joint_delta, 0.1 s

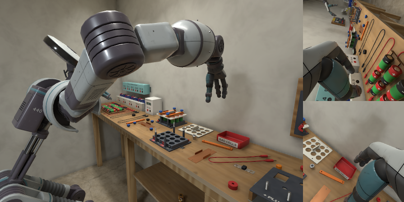R joints 59 118 -21 103 115 -54 2, 583 -636 312, 0 0 -100, 100 0 0, 119, tips 21 -14 152, 30 130 154, 6 130 155. L joints 113 86 -79 88 148 -62 -124, 713 545 150, 67 -23 -70, 15 97 -18, 22, tips 21 -29 154, 23 -87 154, 8 -55 93. Torso joints 343. Base. Camera -193 -966 464, 70 69 -20, 70 -72 -3

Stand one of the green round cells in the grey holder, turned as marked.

R499500501500500500500500 L525479451396528423410499t500500500i500500500m500500500 B500500500
